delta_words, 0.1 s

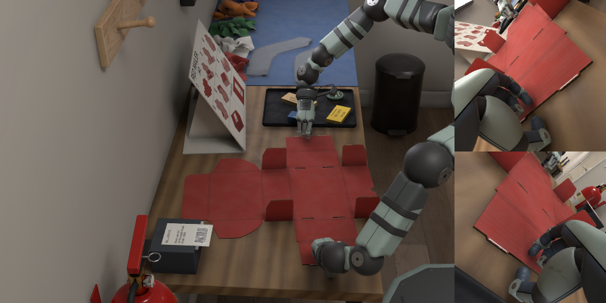R 198 1105 1668, -1 98 -20, -20 -19 -96, 10, tips 15 24 89, 15 56 91, 5 36 63, -8 34 55. L 184 1105 1107, 1 98 20, 14 20 -97, 10, tips 14 -24 89, 14 -56 91, 5 -37 63, -9 -34 55. Base. Camera 1105, -3 57 82, 100 5 0

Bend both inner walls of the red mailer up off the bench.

R left 4 near 11 ccw 1 open 2t499498502i500500500m500500500r500500500 L right 7 up 1 away 12 ccw 1 open 2t501502502i500500500m500500500r501500500 B500500500
